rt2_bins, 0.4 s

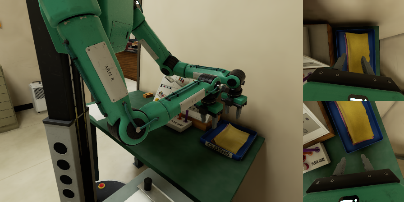R 540 58 140, 23 21 -95, 66 -75 -1, 50. L 687 189 140, 23 21 -95, 65 -76 -1, 50. Base. Camera 338 -644 507, -10 92 -38, 99 13 6

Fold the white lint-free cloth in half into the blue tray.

0 79 132 139 124 133 81 139 94 102 140 124 134 81 139 128 128 128
